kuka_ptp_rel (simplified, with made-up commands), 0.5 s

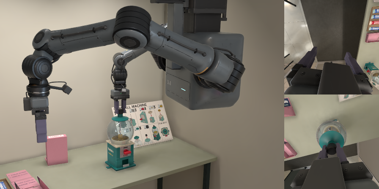R joints 60 121 -91 112 -59 4 162, 144 -633 325, 0 0 -100, -99 -16 0, 31. L joints 118 9 -125 70 -71 36 149, 596 109 493, 0 0 -100, 0 -100 0, 94. Torso joints 638. Base. Camera 626 1193 864, -31 -92 -23, -95 31 1

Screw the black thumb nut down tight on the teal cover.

R: PTP_REL {A1 -0.51, A2 -0.03, A3 0.21, A4 0.05, A5 0.34, A6 0.12, A7 -2.61}
R: GRIP(45.8)
L: PTP_REL {A1 0.02, A2 -0.02, A3 -0.04, A4 -0.07, A5 -0.01, A6 0.03, A7 -0.05}
